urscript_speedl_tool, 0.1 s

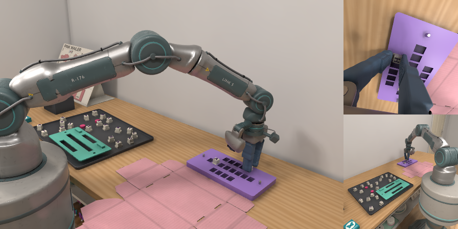R 274 575 928, -1 100 0, -71 -1 -70, 22. Base. Camera 1371, 1 38 92, 100 -2 0

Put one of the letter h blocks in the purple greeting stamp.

speedl(in_tool([-0.002, 0.009, -0.019, 0.00, 0.00, 0.00]), a=5)
rq_move(193)
set_base([0.000, 0.000, 0.00])
